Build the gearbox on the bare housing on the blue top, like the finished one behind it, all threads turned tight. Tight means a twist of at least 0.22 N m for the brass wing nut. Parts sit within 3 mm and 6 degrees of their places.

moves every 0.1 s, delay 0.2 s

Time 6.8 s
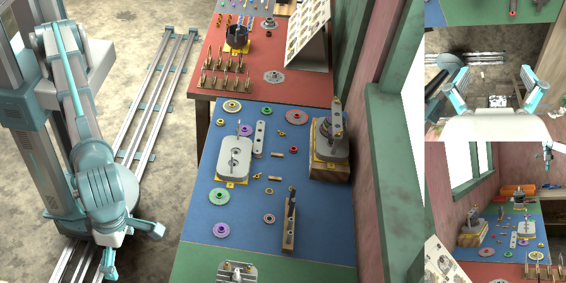C545 R446704372500600500482500402096e437653394

hold
R506500505
R516500512500501500500
R530500523500502500500
R543500533500504500500
R552500540500505500500
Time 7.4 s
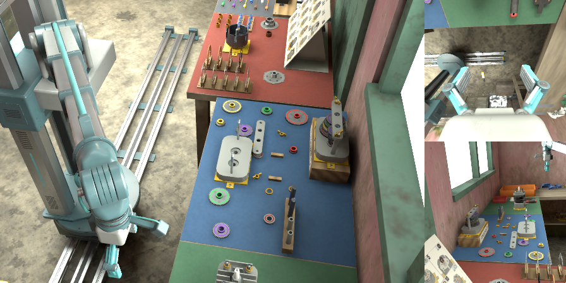C545 R449704374500600500481500402096e439653395

R557500544500506500500
R559500545500507500500
R559500545500508500474
R558500545500508500500
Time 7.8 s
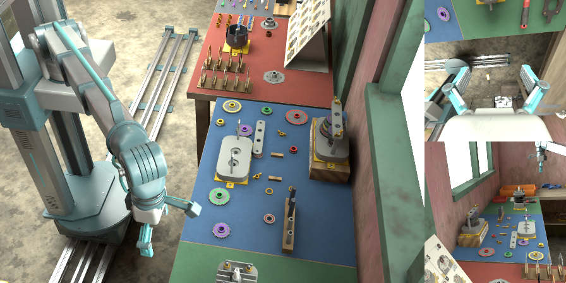C545 R466704386500600500476500403096e453653406

R558500545500508500500
R558500546500508499500
R559500546500509499500
R559500545501509499500
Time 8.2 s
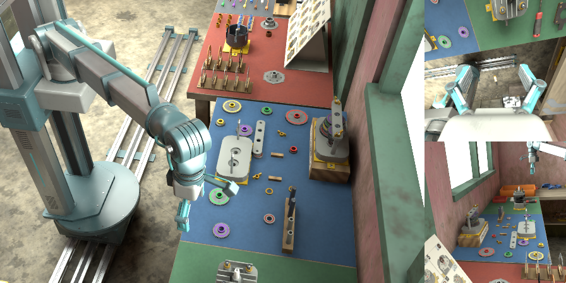C545 R485704401499600500467499406086e470653419

R559499545501509500500
R559500545501509500500
R558500545500509500500
R558503545500509500500
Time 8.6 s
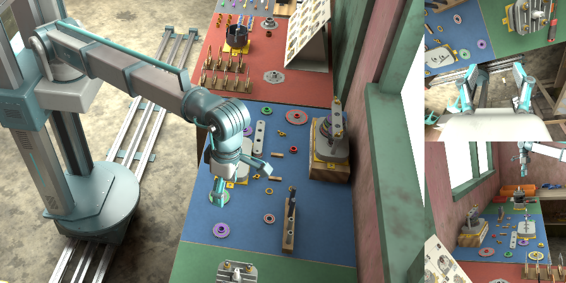C545 R505704415500600500457500410070e487653432

R558506545500509499500
R556516543500509499500
R552527540500509499500
R545540535500508500500
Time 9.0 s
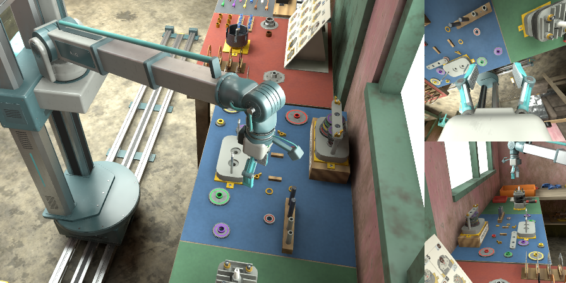C545 R525705430500600500448500415070e505654445

R536552528500508500500
R526561520500507500500
R516566512501506500500
R508562507501505500500
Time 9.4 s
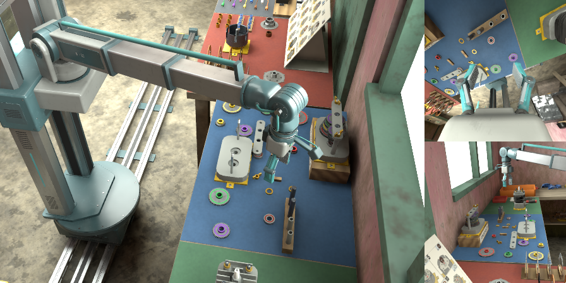C545 R539718441500600500440499420070e519664456

R503552503
R501537502500502499500
R500523500
R500513500
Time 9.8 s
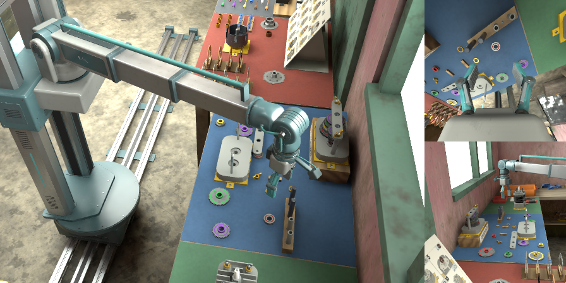C545 R542738443499600500436500423070e523682458

hold
hold
hold
R499501500
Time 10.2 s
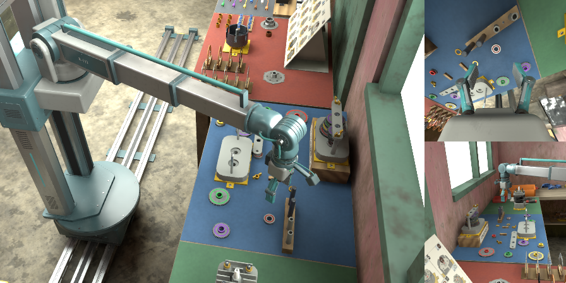C545 R542742443500600500435500424070e523687458

R496508502500501500500
R493518503500502500481
R493533504500503500500
R494546503500505500500
R496553502500505500500
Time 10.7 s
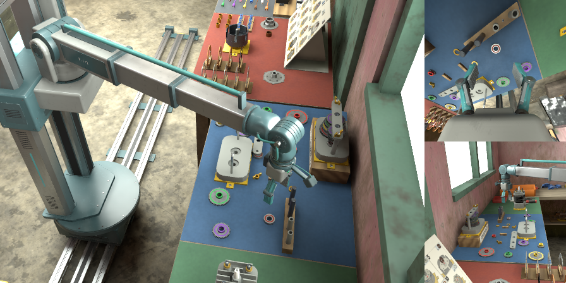C545 R541746444500600500434500424070e522689459

R498552501500505500500
R499544501500504500500
R500533500500503500500
R500522500
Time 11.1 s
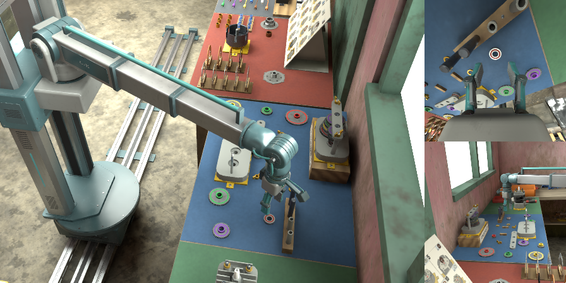C545 R540762444500600500430500428051e520703460

R500513500
hold
hold
hold
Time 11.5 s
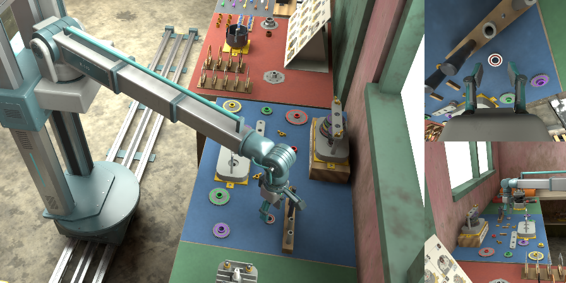C545 R540770445500600500429500430051e520711460

R500500500
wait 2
R500506500
R500512500
R500516500
R500516500
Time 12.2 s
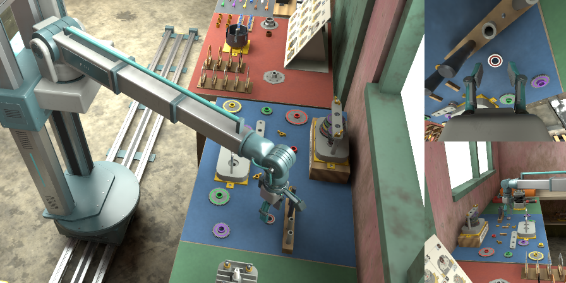C545 R540771445500600500429500430051e520712460

R500514500
R500511500
R500507500
R500504500500500500470
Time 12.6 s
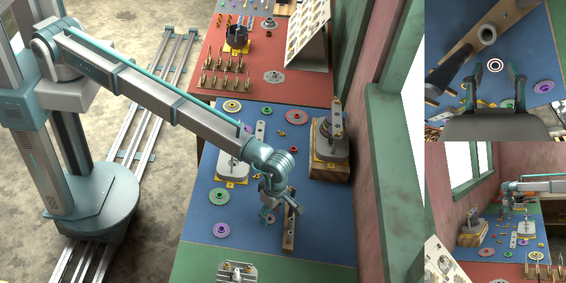C545 R540776445500600500429500430051e520717460

hold
hold
R500500500500501500500
hold
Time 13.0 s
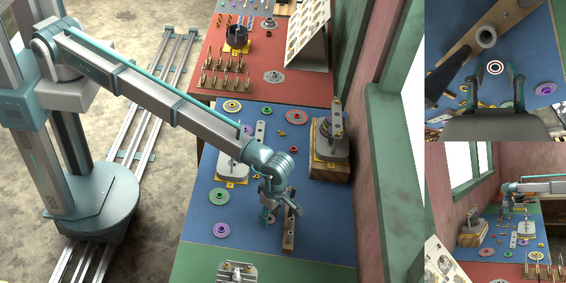C545 R540777445500600500429500430042e520718460

hold
hold
hold
hold
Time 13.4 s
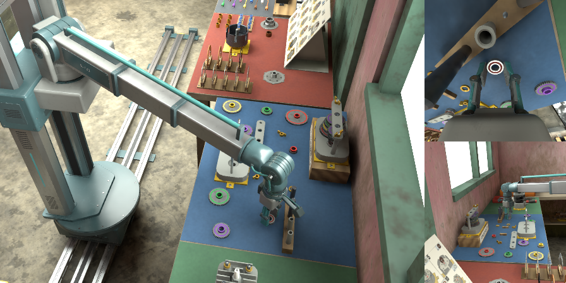C545 R540777445500600500428500430034e520718460

R500488501
R499475503
R497458509500502500500
R494448517500503500500
R490444528500504500500
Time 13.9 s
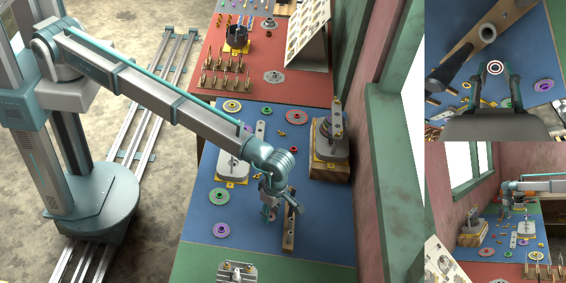C545 R540773445500600500428500430034e520716460

R486447538500505500500
R482455548500505500500
R480463555500506500500
R478471560500506500500
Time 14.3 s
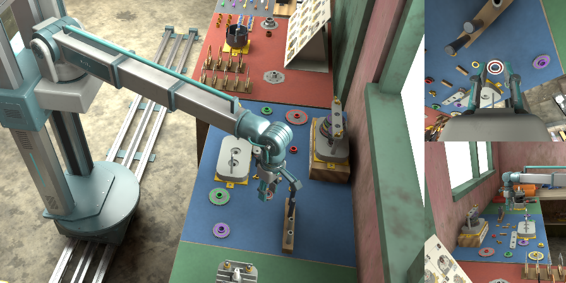C545 R536755454500600500425500434034e517700467

R477476562500506500500
R476481564500506500500
R476484564501507500500
R477489565501507500500
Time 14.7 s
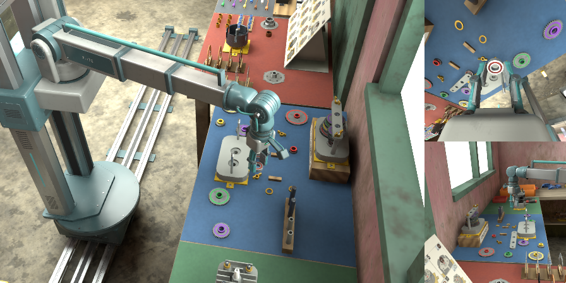C545 R530745474500600499421500439034e509691485

R477497564501506501500
R478511561500506501500
R480524555500505500500
R484539543500505500500
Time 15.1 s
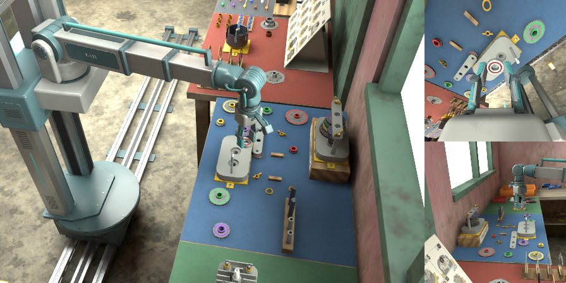C545 R522742496500600500416500445034e501688505

R489549530501504500500
R494548518501503500500
R497540509501502500500
R498527504
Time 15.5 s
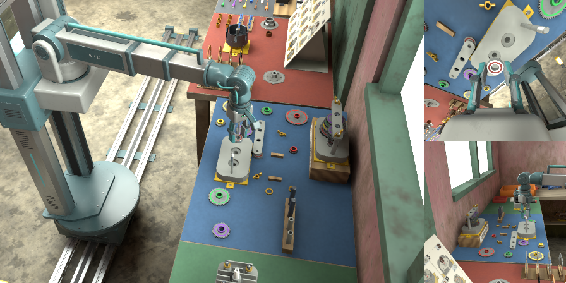C545 R517755509500600500414500450034e495697519

R499517501500501500500
hold
hold
hold
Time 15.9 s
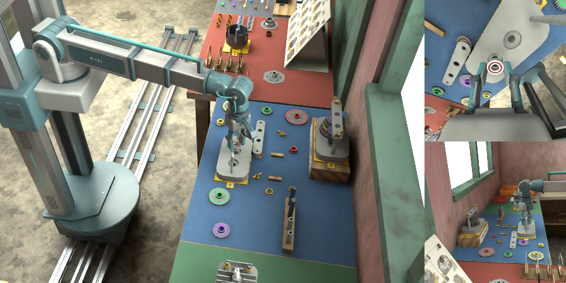C545 R517764511500600500413500451034e494706521

R500500500
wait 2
R500504500
R500508500
R500511500
R500510500
R500510500
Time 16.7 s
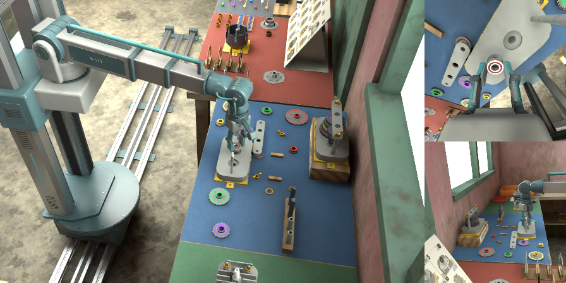C545 R517765511500600500413500451034e494708521

R500511500
R500509500
R500507500
R500503500
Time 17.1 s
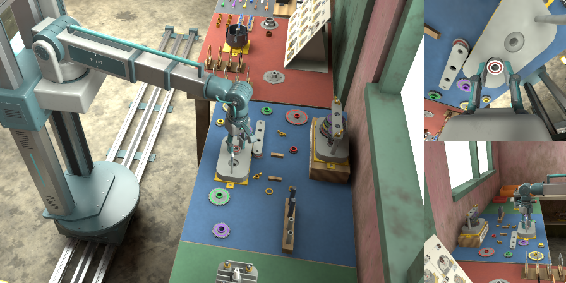C545 R517769511500600500413500451034e494711521

hold
hold
R500501500500500500511
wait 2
R500500500
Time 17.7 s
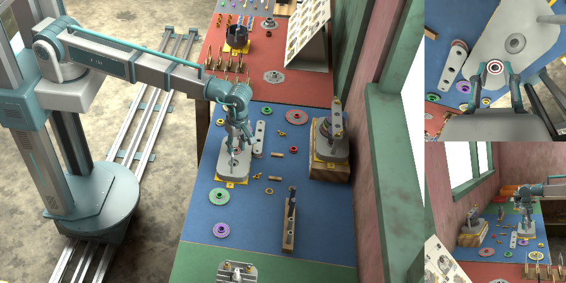C545 R517770511500600500413500451034e494712521

R500490500500501500500
R501478501500503500500
R502461502499507500500
R505448505499511500503
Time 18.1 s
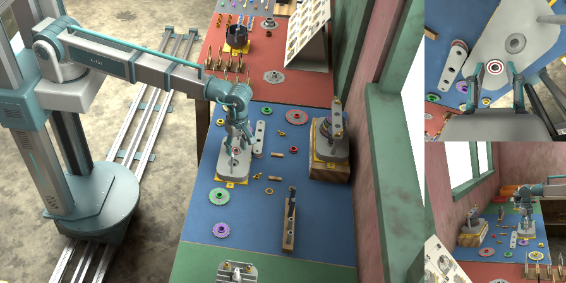C545 R517770511500600500413500452045e494712521

R511441510498515500500
R517441517498518500500
R527450526498520500500
R535463533498521500500
